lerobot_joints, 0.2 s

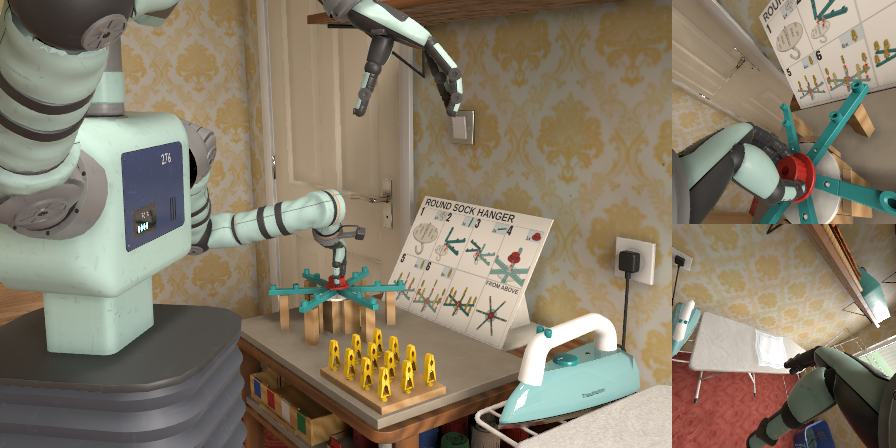R joints 120 69 -76 107 -120 104 -147, 454 -147 537, 0 0 -100, 100 0 0, 81, tips 13 -10 103, 18 89 104, 3 90 105. L joints -22 44 23 122 61 -132 133, 225 564 133, -1 -1 -100, 5 -100 0, 27, tips 13 -17 104, 18 -56 105, 3 -58 105. Torso joints 335. Base. Camera 534 -905 567, -20 96 -20, 98 20 -3
{"right_j1.pos": 119.7, "right_j2.pos": 68.8, "right_j3.pos": -76.5, "right_j4.pos": 106.7, "right_j5.pos": -119.9, "right_j6.pos": 103.6, "right_j7.pos": -147.1, "right_grip.pos": 100, "right_thumb_x.pos": 12.6, "right_thumb_y.pos": -10.3, "right_thumb_z.pos": 103.3, "right_index_x.pos": 17.8, "right_index_y.pos": 89.0, "right_index_z.pos": 104.3, "right_middle_x.pos": 3.4, "right_middle_y.pos": 89.6, "right_middle_z.pos": 105.3, "left_j1.pos": -21.7, "left_j2.pos": 43.7, "left_j3.pos": 22.6, "left_j4.pos": 122.0, "left_j5.pos": 61.3, "left_j6.pos": -131.9, "left_j7.pos": 133.1, "left_grip.pos": 34, "left_thumb_x.pos": 13.0, "left_thumb_y.pos": -17.2, "left_thumb_z.pos": 104.4, "left_index_x.pos": 18.1, "left_index_y.pos": -56.4, "left_index_z.pos": 104.8, "left_middle_x.pos": 2.9, "left_middle_y.pos": -58.1, "left_middle_z.pos": 104.9, "t1.pos": 334.7, "forward.pos": 0.0, "left.pos": 0.0, "turn_left.pos": 0.0}

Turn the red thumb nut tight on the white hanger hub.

{"right_j1.pos": 119.8, "right_j2.pos": 68.8, "right_j3.pos": -76.4, "right_j4.pos": 106.9, "right_j5.pos": -119.9, "right_j6.pos": 103.7, "right_j7.pos": -147.1, "right_grip.pos": 100, "right_thumb_x.pos": 12.6, "right_thumb_y.pos": -10.3, "right_thumb_z.pos": 103.3, "right_index_x.pos": 17.8, "right_index_y.pos": 89.0, "right_index_z.pos": 104.3, "right_middle_x.pos": 3.4, "right_middle_y.pos": 89.6, "right_middle_z.pos": 105.3, "left_j1.pos": -33.8, "left_j2.pos": 50.0, "left_j3.pos": 24.4, "left_j4.pos": 124.6, "left_j5.pos": 53.3, "left_j6.pos": -100.7, "left_j7.pos": 104.6, "left_grip.pos": 16, "left_thumb_x.pos": 13.1, "left_thumb_y.pos": -28.9, "left_thumb_z.pos": 102.0, "left_index_x.pos": 17.5, "left_index_y.pos": -49.0, "left_index_z.pos": 102.8, "left_middle_x.pos": 3.2, "left_middle_y.pos": -53.6, "left_middle_z.pos": 103.8, "t1.pos": 334.7, "forward.pos": 0.0, "left.pos": 0.0, "turn_left.pos": 0.0}
